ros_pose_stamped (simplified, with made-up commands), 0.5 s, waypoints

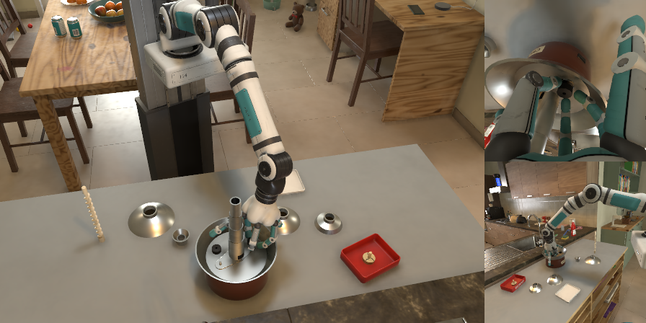R 742 -128 110, 5 -28 -96, 99 -10 8, 32, tips 0 -23 146, 108 -35 134, 14 19 146, -13 20 146, -111 -36 131. Base. Camera 1384 -542 1096, -64 38 -67, 51 86 0
pose: {position: {x: 0.7416, y: -0.1283, z: 0.1095}, orientation: {x: 0.736, y: 0.661, z: -0.078, w: 0.122}}
gripper: {position: 0.0315}
thumb: {thumb_x: 0.0000, thumb_y: -0.0235, thumb_z: 0.1461}
index: {index_x: 0.1079, index_y: -0.0352, index_z: 0.1336}
middle: {middle_x: 0.0144, middle_y: 0.0186, middle_z: 0.1460}
ring: {ring_x: -0.0134, ring_y: 0.0203, ring_z: 0.1463}
little: {little_x: -0.1108, little_y: -0.0359, little_z: 0.1309}
base: {forward: 0.0000, left: 0.0000, turn_left: 0.000}

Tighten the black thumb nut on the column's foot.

pose: {position: {x: 0.7398, y: -0.1291, z: 0.1104}, orientation: {x: 0.679, y: 0.724, z: -0.018, w: 0.120}}
gripper: {position: 0.0086}
thumb: {thumb_x: 0.0000, thumb_y: -0.0161, thumb_z: 0.1445}
index: {index_x: 0.1114, index_y: -0.0368, index_z: 0.1301}
middle: {middle_x: 0.0097, middle_y: 0.0125, middle_z: 0.1444}
ring: {ring_x: -0.0100, ring_y: 0.0127, ring_z: 0.1449}
little: {little_x: -0.1117, little_y: -0.0367, little_z: 0.1302}
base: {forward: 0.0002, left: 0.0000, turn_left: 0.000}
